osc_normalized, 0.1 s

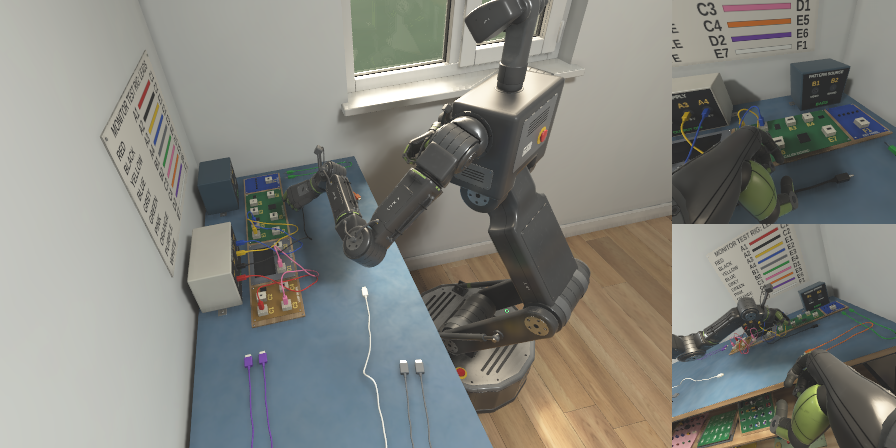R 276 1 133, -49 72 -50, 82 57 0, 9, tips 18 30 106, 18 64 108, 7 43 74, -10 40 66, -21 39 59. L 534 331 70, 46 -28 -84, -53 -85 -1, 10, tips 18 -30 107, 17 -65 108, 6 -44 74, -10 -40 66, -21 -39 60. Base. Camera -378 1005 898, 56 -52 -65, -72 -68 -9

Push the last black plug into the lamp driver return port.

[0.000, 0.000, 0.000, 0.000, 0.000, 0.000, 0.81, 0.000, 0.000, 0.000, 0.000, 0.000, 0.000, 0.000, 0.000, 0.000, 0.000, 0.000, 0.000, 0.000, 0.000, 0.000, 0.065, -0.065, -0.058, 0.006, 0.016, -0.020, 0.80, 0.000, 0.000, 0.000, 0.000, 0.000, 0.000, 0.000, 0.000, 0.000, 0.000, 0.000, 0.000, 0.000, 0.000, 0.000, 0.000, 0.000, 0.000]
